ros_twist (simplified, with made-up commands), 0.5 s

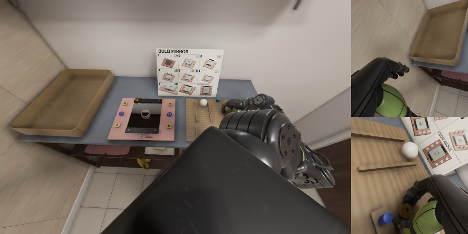R 160 -592 23, 0 -1 -100, 99 -13 0, 34, tips 15 22 125, 24 72 125, 7 71 125, -10 40 66, -21 39 59. L 440 273 451, 0 0 -100, -100 0 0, 96, tips 15 12 123, 21 -106 124, 4 -106 125, -13 -107 122, -28 -104 102. Base. Head -44 55. Camera 72 -51 619, 41 -40 -82, -69 -72 0

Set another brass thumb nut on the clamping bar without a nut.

right_twist: {linear: {x: 0.000, y: 0.000, z: 0.000}, angular: {x: 0.00, y: 0.00, z: 0.00}}
right_gripper: {position: 0.007}
right_thumb: {thumb_x: 0.000, thumb_y: 0.020, thumb_z: 0.000}
right_index: {index_x: 0.000, index_y: -0.018, index_z: 0.000}
right_middle: {middle_x: 0.000, middle_y: -0.018, middle_z: 0.000}
right_ring: {ring_x: 0.000, ring_y: 0.000, ring_z: 0.000}
right_little: {little_x: 0.000, little_y: 0.000, little_z: 0.000}
left_twist: {linear: {x: 0.000, y: 0.000, z: 0.000}, angular: {x: 0.00, y: 0.00, z: 0.00}}
left_gripper: {position: 0.096}
left_thumb: {thumb_x: 0.000, thumb_y: 0.000, thumb_z: 0.000}
left_index: {index_x: 0.000, index_y: 0.000, index_z: 0.000}
left_middle: {middle_x: 0.000, middle_y: 0.000, middle_z: 0.000}
left_ring: {ring_x: 0.000, ring_y: 0.000, ring_z: 0.000}
left_little: {little_x: 0.000, little_y: 0.000, little_z: 0.000}
cmd_vel: {linear: {x: 0.000, y: 0.000}, angular: {z: 0.000}}
head: {pan: 0.00, tilt: 0.00}
